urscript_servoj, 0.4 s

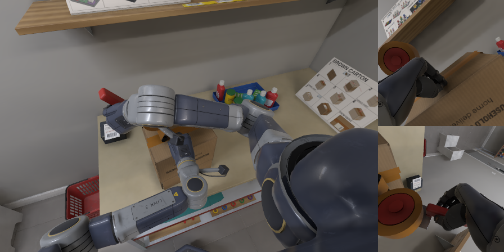R joints 30 65 -69 119 33 -87 -54, 509 -68 460, 88 -29 -38, 5 86 -52, 16, tips 14 30 124, 21 60 125, 4 61 124, -12 62 121, -28 62 109. L joints -19 41 -81 77 -38 -78 91, 447 -206 274, 63 -16 -76, -74 20 -65, 0, tips 11 -49 121, 21 -50 126, 3 -54 127, -12 -47 122, -28 -49 109. Torso joints 823. Base. Head -29 50. Camera 99 -39 830, 56 -32 -77, -49 -87 0
servoj([0.5152, 1.1370, -1.2089, 2.0736, 0.5751, -1.5220, -0.9444]) # right
rq_move(212) # right
set_thumb([0.014, 0.030, 0.124]) # right
set_index([0.021, 0.060, 0.125]) # right
set_middle([0.004, 0.061, 0.124]) # right
set_ring([-0.012, 0.062, 0.121]) # right
set_little([-0.028, 0.062, 0.109]) # right
servoj([-0.3386, 0.7120, -1.4082, 1.3422, -0.6583, -1.3692, 1.5947]) # left
rq_move(255) # left
set_thumb([0.011, -0.049, 0.121]) # left
set_index([0.021, -0.050, 0.126]) # left
set_middle([0.003, -0.054, 0.127]) # left
set_ring([-0.012, -0.047, 0.122]) # left
set_little([-0.028, -0.049, 0.109]) # left
set_torso([0.823])
set_base([0.000, 0.000, 0.0000])
set_head([-0.5117, 0.8699])

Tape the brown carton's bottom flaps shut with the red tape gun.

servoj([0.2852, 1.2008, -1.2421, 1.9394, 0.5118, -1.5628, -0.8371]) # right
rq_move(253) # right
set_thumb([0.026, 0.067, 0.107]) # right
set_index([0.020, 0.046, 0.119]) # right
set_middle([0.004, 0.052, 0.119]) # right
set_ring([-0.011, 0.052, 0.117]) # right
set_little([-0.027, 0.060, 0.109]) # right
servoj([-0.3386, 0.7102, -1.4077, 1.3371, -0.6511, -1.3644, 1.5974]) # left
set_thumb([0.015, -0.049, 0.122]) # left
set_index([0.021, -0.045, 0.124]) # left
set_middle([0.004, -0.050, 0.125]) # left
set_ring([-0.013, -0.046, 0.121]) # left
set_torso([0.822])
set_base([0.000, 0.000, -0.0004])
